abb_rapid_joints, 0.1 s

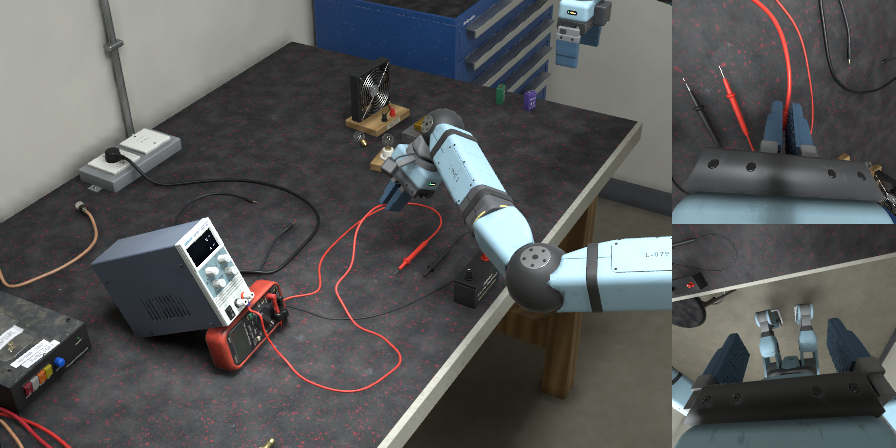R joints 96 20 -68 87 -85 115 -110, 591 -74 1211, 0 0 -100, 0 -100 0, 94. L joints 76 21 -72 67 41 -90 -69, 817 213 970, 43 32 -85, 87 -39 30, 8. Torso joints 250. Camera 51 1461 1938, 48 -67 -57, -83 -55 -5
T_ROB_R: MoveAbsJ [96.1,19.6,-67.6,87.4,-84.8,114.6,-109.9], vmax, fine, tool0;
T_ROB_R: g_MoveTo 94.0;
T_ROB_L: MoveAbsJ [76.0,20.8,-71.7,67.1,41.0,-90.3,-68.6], vmax, fine, tool0;
T_ROB_L: g_MoveTo 8.3;
Set_torso [249.9];

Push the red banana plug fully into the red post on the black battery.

T_ROB_L: MoveAbsJ [76.8,23.6,-75.5,75.5,36.2,-91.5,-68.0], vmax, fine, tool0;
T_ROB_L: g_MoveTo 0.0;
